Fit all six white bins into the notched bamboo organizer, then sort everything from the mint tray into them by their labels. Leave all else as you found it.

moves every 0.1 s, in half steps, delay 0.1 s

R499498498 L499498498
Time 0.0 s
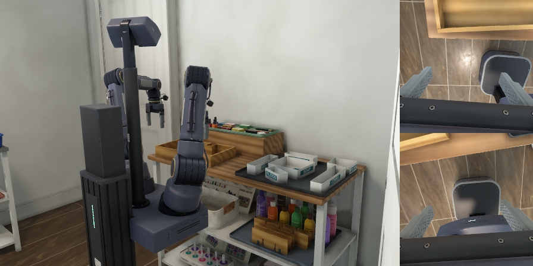C512 R494589645500600500570500429110e497515568 L435588716500600500570500429110e402518645

R499494498 L501492497
R501480496e500482500 L501480497e500482500
R501462496e500464500 L501462496e500464500
R499450498e500456500 L499450496e500456500
R499450498e500458500 L499448498e500458500
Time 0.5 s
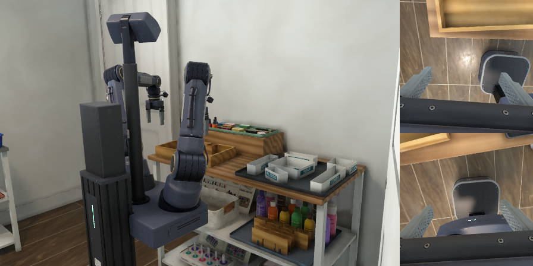C512 R494583645500600500570500429110e497512568 L435583715500600500570500429110e402514645

R501452497e500458500 L499450498e500458500
R501458496e500460500 L501458496e500460500
R499468496e501462502 L501468496e501460502
R499482498e501472504 L501482497e501470502
R501496497
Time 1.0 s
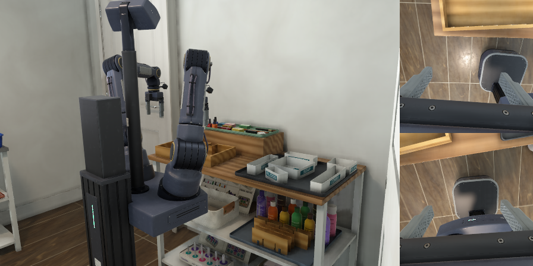C512 R494572645500600500570500429110e497500568 L435572715500600500570500429110e402503645

hold
hold
hold
hold
B501500504
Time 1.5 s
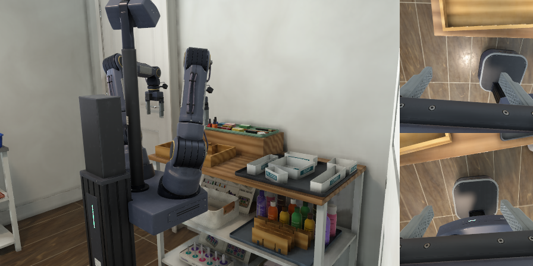C512 R494572645500600500570500429110e497499568 L435572716500600500570500429110e402502645

B503500511
B506499520
B508499530
B510498538
B512498546
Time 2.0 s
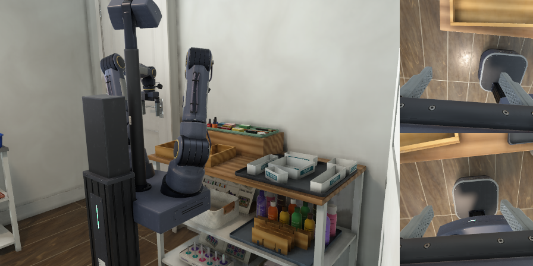C512 R491572651500600500575500434110e498499573 L427572717500600500575500434110e399502645

B514498552
B516499559
B518498566
B520498571
B521498576
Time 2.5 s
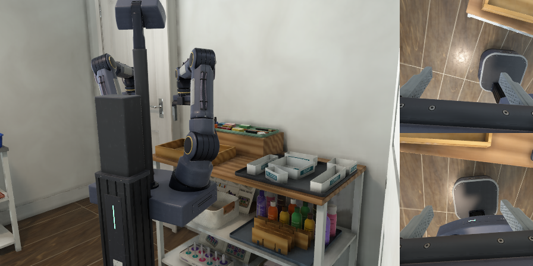C512 R478572665500600500588500452110e502499590 L401572716500600500588500452110e391502640

B522498579
B522498580
L500498496 B522498581
B522498581
B522498580
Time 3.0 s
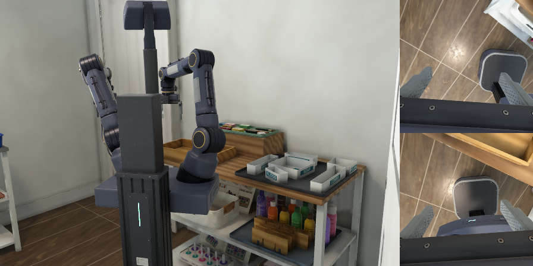C512 R456572680500600500598500480110e501499615 L367572705500600500598500480110e380502630

B522498580
B520498576
B519498572
B518498567
B518499564
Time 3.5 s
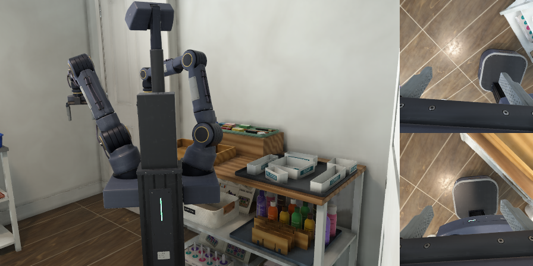C512 R431572687500600500600500509110e493499638 L339572686500600500600500509110e373502617

B516499557
B513498550
B511498542
B509499533
B507499525
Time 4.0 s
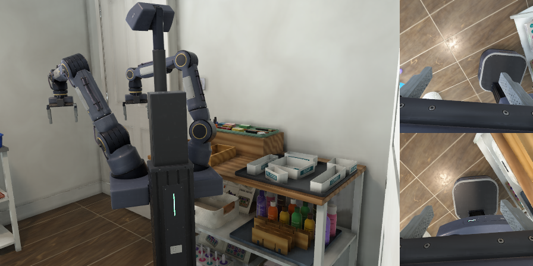C512 R414572688500600500596500528110e484499653 L324572669500600500596500528110e370502607

B505499517
B502500508
hold
hold
hold
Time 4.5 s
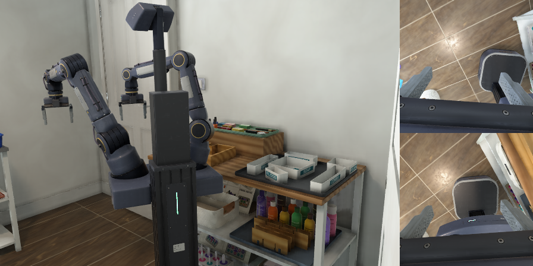C512 R410572688500600500595500532110e481499656 L321572665500600500595500532110e370502605

hold
E496500
E481500
E456500
E425500
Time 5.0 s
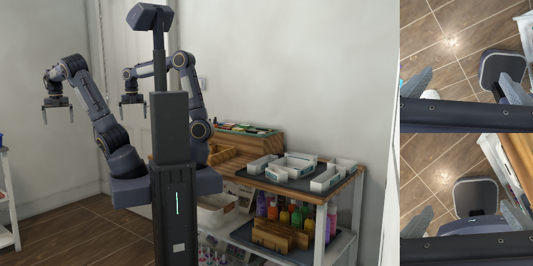C512 R410572688500600500595500532110e481499656 L321572665500600500595500532110e370502605

E395500
E371500
E351500
E340500
E337500
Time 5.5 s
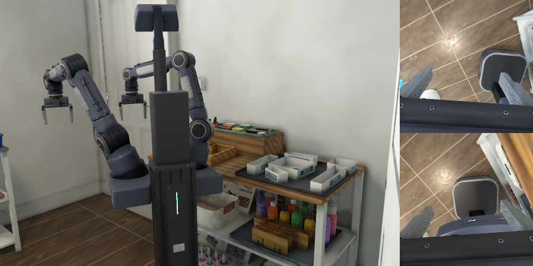C512 R410572688500600500595500532110e481499656 L321572665500600500595500532110e370502605

E342500
E354500
E373500
E399500
E431500
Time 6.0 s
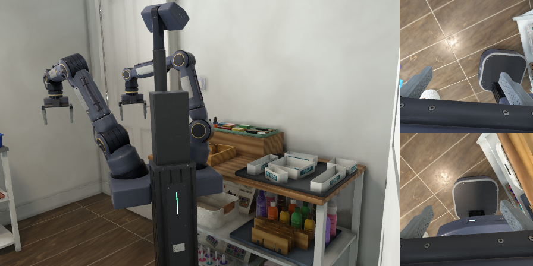C512 R410572688500600500595500532110e481499656 L321572665500600500595500532110e370502605

hold
hold
hold
hold
hold
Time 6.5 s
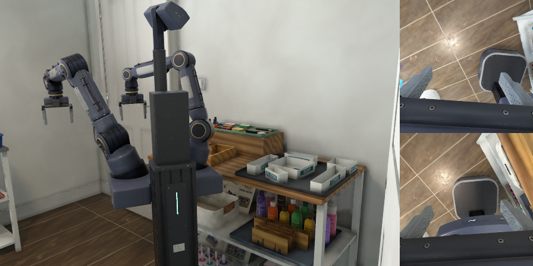C512 R410572688500600500595500532110e481499656 L321572665500600500595500532110e370502605

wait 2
R529502504500504500460
R557506510500508500460
R595508519500512500460
R618512523500516500500
R629514523500518500460
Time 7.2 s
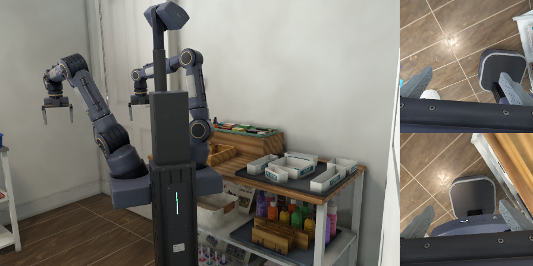C512 R425574691500600500597500526099e490497656 L321572665500600500595500532110e370502605

R632514522500518500460
R632514520500516500460
R634514517501516498460
R637514511501518498460
R634514505498518499460
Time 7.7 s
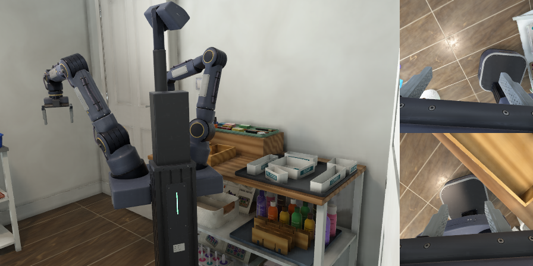C512 R461578696500600500600500509052e517497650 L321572665500600500595500532110e370502605

R633516502498518499474
R636516497501520498500
R633516491501520498500
R631516487500520497500e572540438
R633516481500520497500e566546433
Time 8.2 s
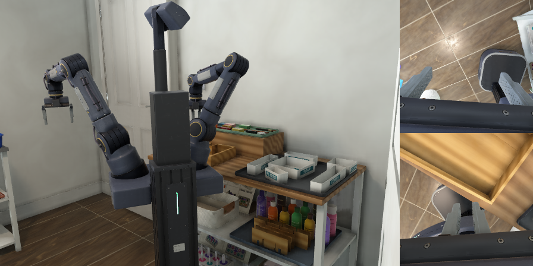C512 R496583695499600500600501491019e540505636 L321572665500600500595500532110e370502605

R633516476501520498500e557548425
R628514469501520498500e542546422
R628514463500520497500e530546420
R628516457498520499500e519546421
R624516452498520499500e509544423
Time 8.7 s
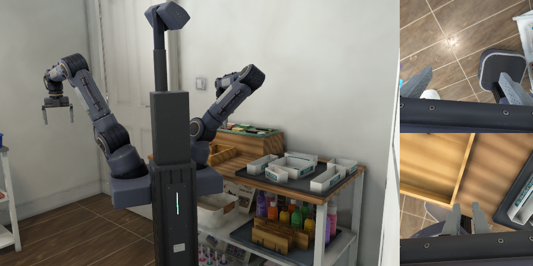C512 R531588687499600500596501473019e555518615 L322572665500600500595500532110e370502605

R624516444500520497500e501542423
R619514440500520497500e494538428
R619514434500520497500e489536434
R615514433500520497500e488534444
R614514427500520497500e487532448
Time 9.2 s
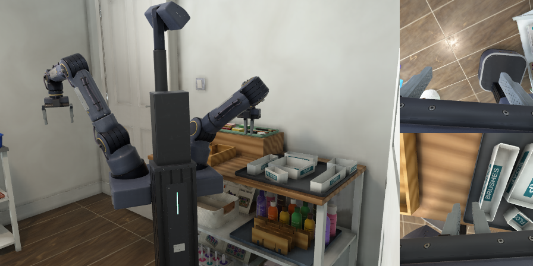C512 R563593671499600500590501456019e555530595 L322572665500600500595500532110e370502605

R612514420498520499500e486530456
R608514416498518499500e486526461
R608514413500518497500e489526467
R603512412500518497500e492526472
R600514410498518499500e497526479
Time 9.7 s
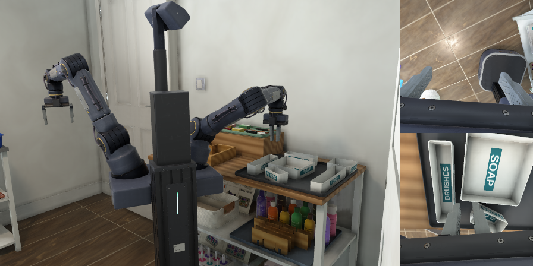C512 R591597649499600501581501441019e551538583 L322572665500600500595500532110e370501605

R599514406498518499500e502524486
R594512407498518499500e505522491
R576508426498514499500e508518497
R552504450500510497500e507510501
R528500474498506496500e504504501
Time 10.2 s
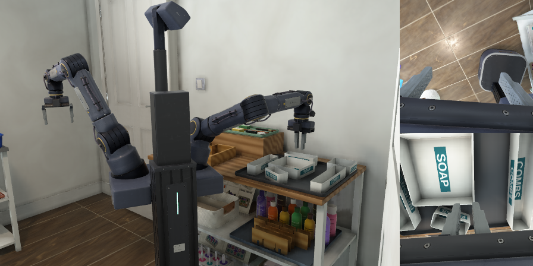C512 R614601626499600501571501430019e552545579 L322571665500600500595500532110e370502605

hold
hold
hold
R500498500500500500500
hold
R505508504
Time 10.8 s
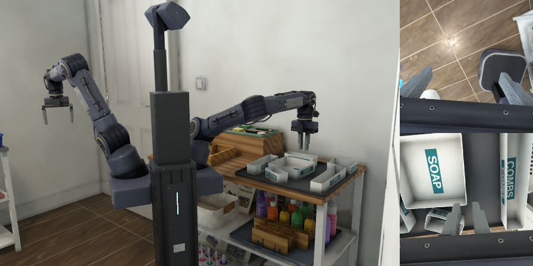C512 R616601624500600500570500429019e553546579 L322572665500600500595500532110e370501605

R511524512
R521548521500502500500
R532574530
R530590532500502500500
R520590523e530554511
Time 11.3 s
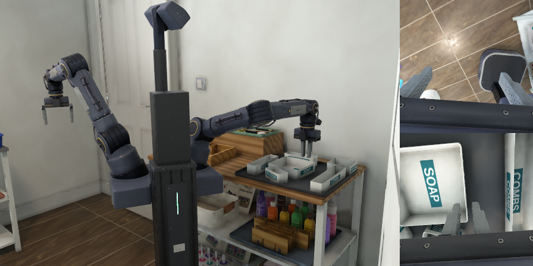C512 R622614630500600500570500428019e558551582 L322572665500600500595500532110e370501605

R509576511
R503554503
R500530500501502498482
R500514500
hold
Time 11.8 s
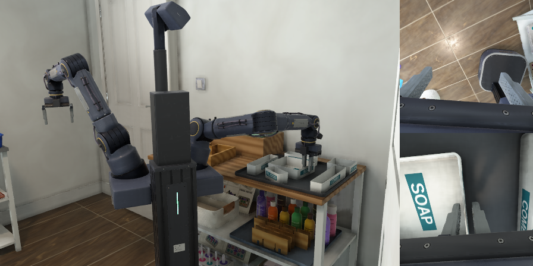C512 R624630632500600501569501427019e563561583 L322572665500600500595500532110e370502605

hold
hold
R498500499498500499500
R498484499
R498460499
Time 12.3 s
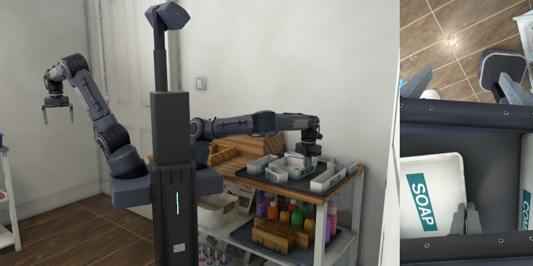C512 R624630632500600501569501427003e563561583 L322572665500600500595500532110e370502605

R499438502
R499430502
R500448500
R500476500
hold
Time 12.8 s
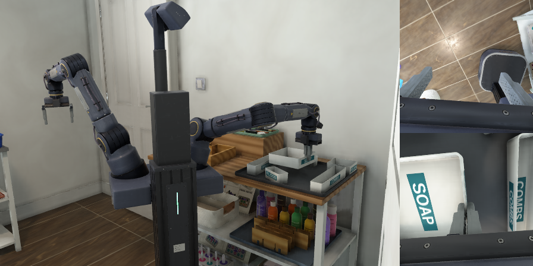C512 R624616632501600500569500427003e561553584 L322572665500600500595500532110e370502605

hold
R478496516e498502496
R454492534502498501500
R427488556
R407486573500496503500
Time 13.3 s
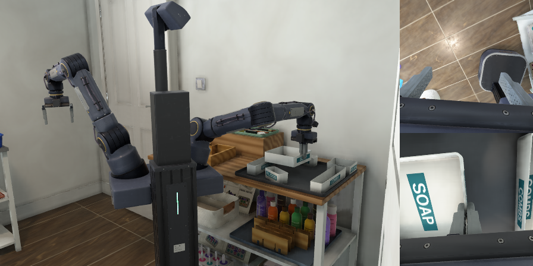C512 R618615636501600500569500428003e561553584 L322571665500600500595500532110e370501605

R395486581e493474508
R392486584502496501500e498476514
R398486581502496501500e503472521
R393484582502496501500e509470532
R394486582502496501500e514472542
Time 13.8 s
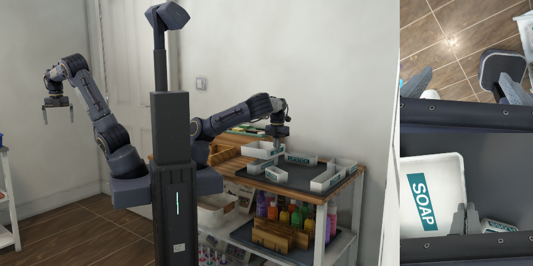C512 R590612658501600499571499430003e559544587 L322572665500600500595500532110e370502605

R394486582502496501500e518470553
R396484582502496501500e521468564
R396484582502496504500e522466575
R396486582502496504500e518464585
R395486584502496501500e515462598
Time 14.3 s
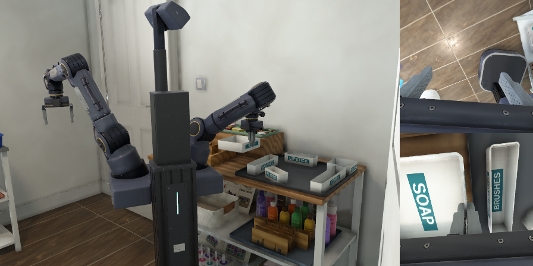C512 R562609681500600500574500432003e564535602 L322572665500600500595500532110e370501605

R395484584502496501500e506460606
R395484581502496501500e493458611
R395484584502496501500e482458617
R395484584503496503500e471460618
R406486574503496503500e457460603
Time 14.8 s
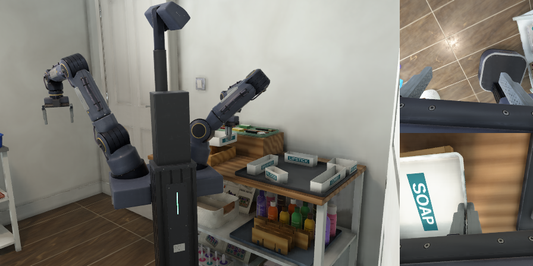C512 R534605703501600499576499435003e563523632 L321572665500600500595500532110e370502605

R411486571e458472599
R415484569503498503500e488512599
R413484570503496503500e510550610
R410494573e499556619
R410514570502496501500e481552619
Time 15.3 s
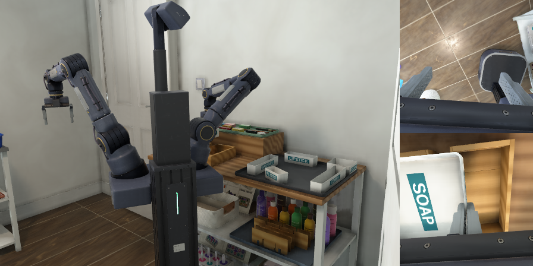C512 R510602722500600499578500437003e558522660 L322572665500600500595500532110e370501605

R423532558
R455548533
R486554509
R500546500
R501532498
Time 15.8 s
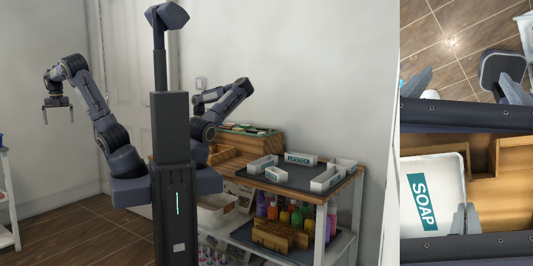C512 R497614732500600500578500438003e554534683 L321572665500600500595500532110e370501605

R501516498
hold
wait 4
R501496498
hold
hold
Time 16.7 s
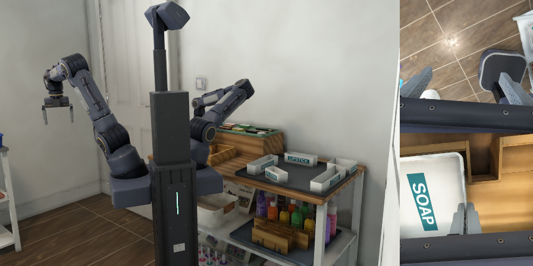C512 R497617732500600500578500438003e555536684 L321572665500600500595500532110e370501605

R501514498
R501530498
R504542501
R509540502
R507534501
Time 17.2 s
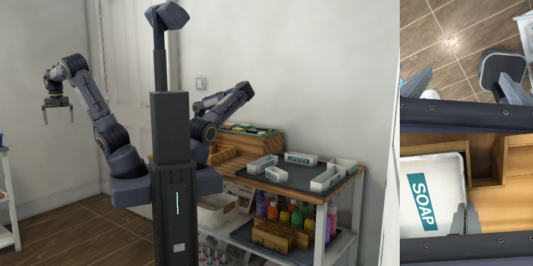C512 R498624733500600500578500438003e555539686 L321572665500600500595500532110e370501605

R501522498500500500512
R501512498
R501506498500500500500
hold
hold
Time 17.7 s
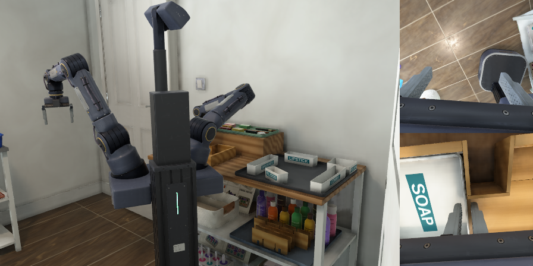C512 R499629733500600500579500438015e556542688 L321572665500600500595500532110e370501605

hold
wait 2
R500478497
R500456497
R501430498
R501414498
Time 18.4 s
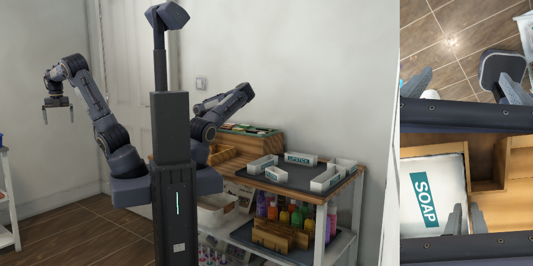C512 R499625733500600500579500438015e556540686 L321572665500600500595500532110e370501605

R500424497
R500444497
R501472498
hold
hold
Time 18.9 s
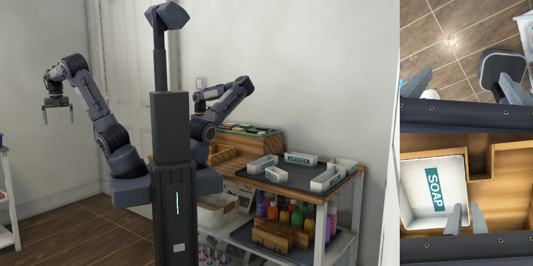C512 R499608733500600500579500438015e554532681 L321572665500600500595500532110e370501605

hold
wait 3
R504496498
R508494499502504501500
R514492502502506501500
R520490502502506501500
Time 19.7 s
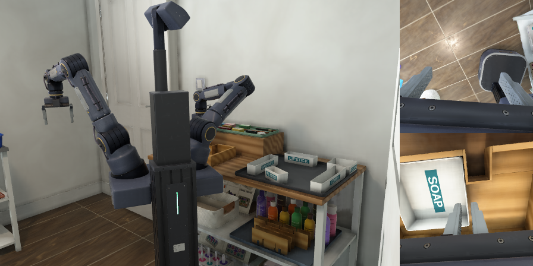C512 R500608733500600500577500437015e555532680 L321572665500600500595500532110e370501605

R523488501502508501500
R527486502503512503500
R531484504503512503500e514498475
R537480503503514503500e515498473
R544478501503516503500
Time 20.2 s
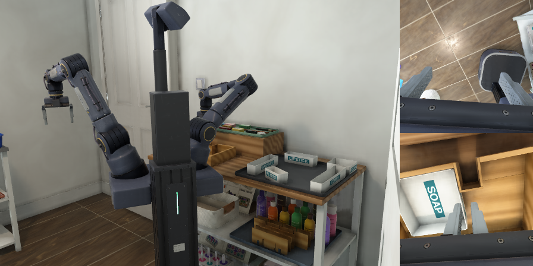C512 R507604734498600502571503430015e557530674 L321572665500600500595500532110e370502605

R547476501503516503500
R550474501503518503500
R552470498503518503500
R556468496506518502500
R559466496506520502500e507486456
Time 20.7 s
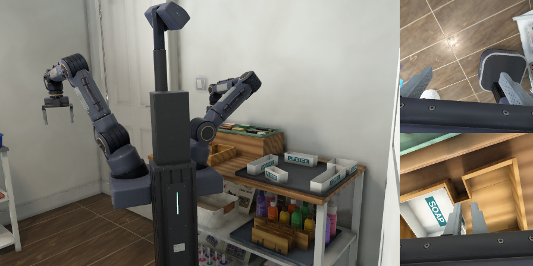C512 R521597735496600506558507419015e560526664 L321572665500600500595500532110e370502605

R559466493504522501500
R562464490506522500500
R564460487507522498500
R564458484506524500500
R564458484504524498500
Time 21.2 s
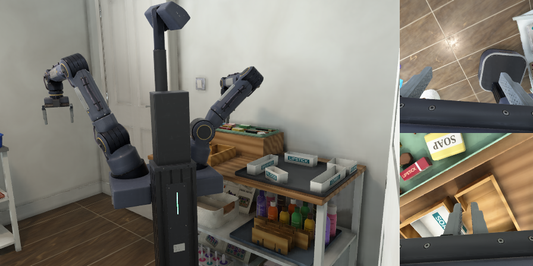C512 R537587732497599513541513410015e559521651 L322572665500600500595500532110e370502605

R561458482505522497500e477472459
R560456480507522495500e470468458
R558456476505522494500e466468463
R555458476504522495500e464470468
R552458477504522495500e460470473
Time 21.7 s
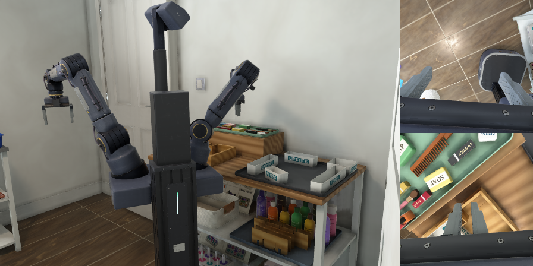C512 R554576727503598518521517404015e553513640 L322572665500600500595500532110e370502605

R548460478504520493500e459470480
R545462479501520493500e458472487
R544464480501520493500e454472495
R538470480501518493500e455474500
R536474483500518494500e455476506
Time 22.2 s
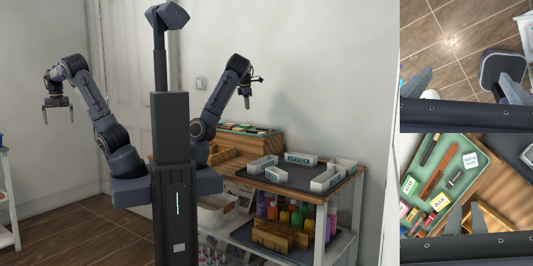C512 R566566722513597519503518402015e542506635 L322572665500600500595500532110e370502605

R536478486498518493500e457480516
R535484488498516493500e462482520
R533490489497516495500e465486525
R535494491495516496500e470490532
R533500492494514498500e475494534
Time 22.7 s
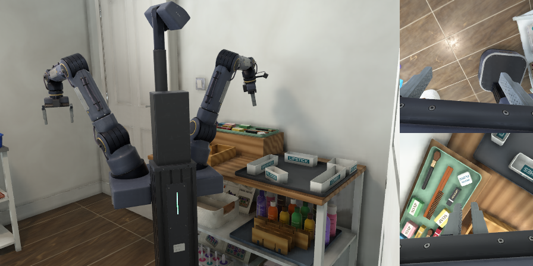C512 R576561719520597514489516402015e531500639 L321572665500600500595500532110e370502605

R533506492496514499500
R535512493496514499500
R538518493494514500500e491502540
R538522493494512500500e502506537
R544530486495514503500e508510539
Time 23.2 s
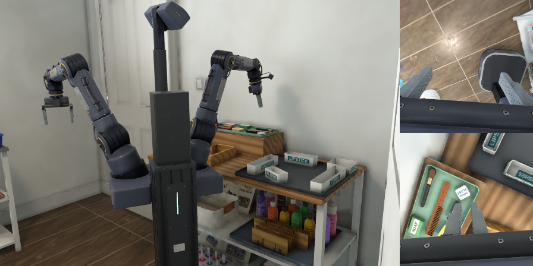C512 R584564718522597506477512403015e526499649 L321572666500600500595500532110e370502605

R544534486496514505500e510514538
R542534486496514505500e514516533
R543536482496514505500e519516530
R543538479496514505500e523516528
R541538477498514506500e526518522
